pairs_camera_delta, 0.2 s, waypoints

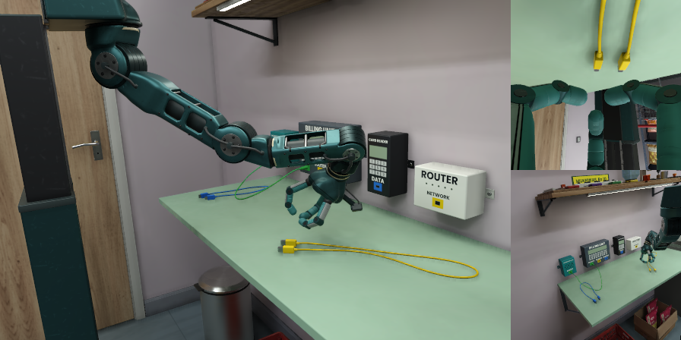R 105 124 1010, -62 75 25, -51 -13 -85, 23, tips 0 -20 137, 17 10 137, -17 10 137. Base. Camera 420, -6 -97 -22

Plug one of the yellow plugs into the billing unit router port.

position x=-11 y=+7 z=-1 rotation rx=+1.8 ry=+4.5 rz=+2.5 grip=+1 thumb thumb_x=+0 thumb_y=+1 thumb_z=+0 index index_x=+0 index_y=+1 index_z=+0 middle middle_x=+0 middle_y=+0 middle_z=+0 | base forward=+0 left=+0 turn_left=+0.0
